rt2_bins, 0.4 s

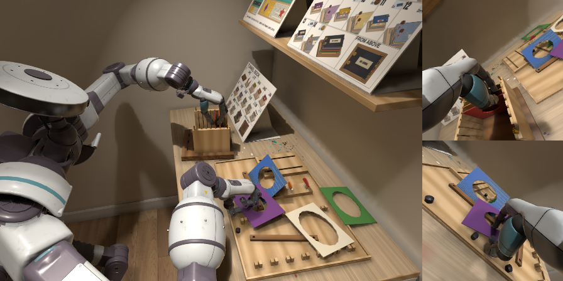R 692 -67 21, 23 -6 -97, 96 19 21, 12, tips 24 34 133, 26 80 136, 9 54 83. L 657 324 171, 11 3 -99, -99 7 -11, 9, tips 21 -43 153, 30 -73 154, 6 -73 155. Base. Camera 501 -715 746, 11 83 -54, 99 -16 -5

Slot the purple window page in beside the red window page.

0 126 129 139 128 128 128 255 128 128 128 128 128 128 128 129 125 129 127 149 128 128 126 227 128 130 128 128 126 128 128 125 128 128 128 128
